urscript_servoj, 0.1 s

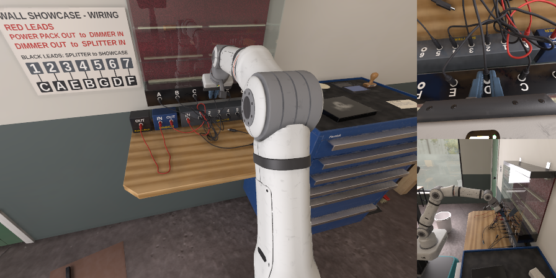R joints -2 24 74 5 46 -7, 757 37 163, 59 8 -81, -13 99 0, 12. Torso joints 283. Base. Camera 10 140 480, 80 -9 -59, -11 -99 0
servoj([-0.0347, 0.4112, 1.2927, 0.0805, 0.8085, -0.1276])
rq_move(228)
set_torso([0.283])
set_base([0.000, 0.000, 0.0000])

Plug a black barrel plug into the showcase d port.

servoj([-0.0361, 0.4394, 1.2522, 0.0780, 0.8199, -0.1241])
rq_move(255)
